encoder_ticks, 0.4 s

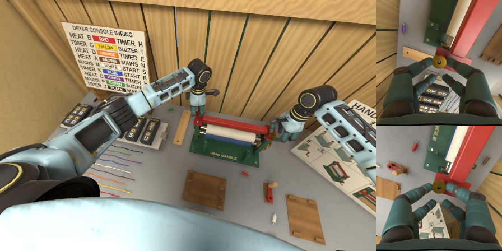R joints 50 48 -54 90 65 -94 13, 505 -284 1019, 0 0 -100, 94 34 0, 22, tips 19 -19 130, 19 19 130, -19 14 129, -19 -14 129. L joints 59 14 -59 69 53 -97 64, 545 82 1018, 0 0 -100, -94 -34 0, 21, tips 19 19 130, 19 -19 131, -19 -14 129, -19 14 129. Torso joints 861. Base. Camera 121 16 1549, 53 13 -84, 24 -97 0
2615,2598,1434,3072,2783,984,2191,22,19,-19,130,19,19,130,-19,14,129,-19,-14,129,2714,2206,1371,2830,2657,947,2775,21,19,19,130,19,-19,131,-19,-14,129,-19,14,129,861,0,0,2048

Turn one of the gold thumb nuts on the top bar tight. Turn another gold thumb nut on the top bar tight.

2542,2606,1507,3135,2753,956,2838,6,19,-12,128,19,7,127,-19,7,127,-19,-7,127,2773,2189,1302,2749,2719,995,2127,6,19,11,128,19,-6,126,-19,-5,127,-19,5,127,862,0,0,2048
